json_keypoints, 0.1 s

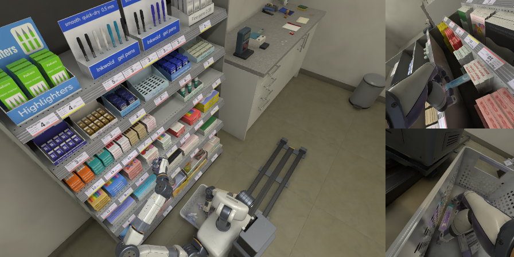R 309 -188 17, -27 -5 -96, -19 98 0, 72, tips 15 -12 123, 16 105 124, 6 44 74, -10 40 67, -22 39 60. L 536 79 894, 98 15 -14, -15 99 -1, 7, tips 17 -31 106, 19 -61 108, 6 -45 62, -10 -43 56, -22 -42 51. Base. Camera -150 353 1965, 50 -42 -75, -67 -74 -3
{"right": {"points": [341.8, -181.6, 132.6, 317.9, -232.9, 17.2, 300.3, -142.6, 17.4], "thumb": [15.1, -12.3, 123.0], "index": [15.6, 105.5, 123.8], "middle": [5.9, 43.9, 73.9], "ring": [-10.2, 39.8, 66.5], "little": [-21.6, 38.9, 60.1]}, "left": {"points": [418.4, 60.8, 910.6, 533.8, 91.9, 893.5, 537.9, 65.6, 893.7], "thumb": [17.5, -31.5, 106.3], "index": [19.1, -61.1, 107.9], "middle": [6.2, -44.9, 62.5], "ring": [-10.3, -42.7, 55.7], "little": [-22.0, -42.0, 50.8]}, "base": [0.0, 0.0, 0.000]}

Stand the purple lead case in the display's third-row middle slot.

{"right": {"points": [341.2, -181.9, 128.6, 317.3, -233.1, 13.2, 299.7, -143.0, 13.4], "thumb": [14.9, -12.0, 123.1], "index": [15.8, 105.6, 124.2], "middle": [6.0, 43.9, 73.8], "ring": [-10.4, 39.9, 67.0], "little": [-21.4, 38.9, 60.0]}, "left": {"points": [418.4, 60.8, 910.6, 534.3, 88.7, 893.6, 537.4, 68.9, 893.7], "thumb": [17.3, -34.7, 104.2], "index": [19.5, -54.7, 104.7], "middle": [6.2, -44.9, 62.4], "ring": [-10.4, -43.0, 55.4], "little": [-21.6, -42.0, 50.8]}, "base": [0.1, -0.2, 0.000]}
